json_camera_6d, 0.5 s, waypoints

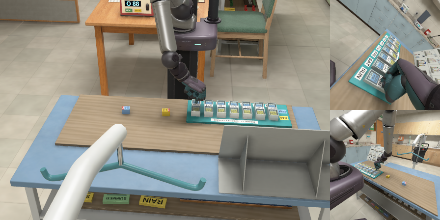R 138 -38 1809, 0 83 55, 99 6 -9, 0, tips 21 44 80, 17 47 124, 6 44 75, -10 40 66, -22 38 60. Base. Camera 1037, 0 -83 -55
{"arm": {"position": [0.138, -0.038, 1.809], "rotation": [0.107, -0.549, 0.829, 0.994, 0.056, -0.091], "gripper": 0.000, "thumb": [0.021, 0.044, 0.080], "index": [0.017, 0.047, 0.124], "middle": [0.006, 0.044, 0.075], "ring": [-0.010, 0.040, 0.066], "little": [-0.022, 0.038, 0.060]}, "base": [0.000, 0.000, 0.000]}

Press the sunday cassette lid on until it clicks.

{"arm": {"position": [0.138, -0.015, 1.824], "rotation": [0.107, -0.549, 0.829, 0.994, 0.056, -0.091], "gripper": 0.000, "thumb": [0.021, 0.044, 0.080], "index": [0.017, 0.048, 0.125], "middle": [0.006, 0.044, 0.075], "ring": [-0.010, 0.040, 0.066], "little": [-0.022, 0.038, 0.060]}, "base": [0.000, 0.000, 0.001]}
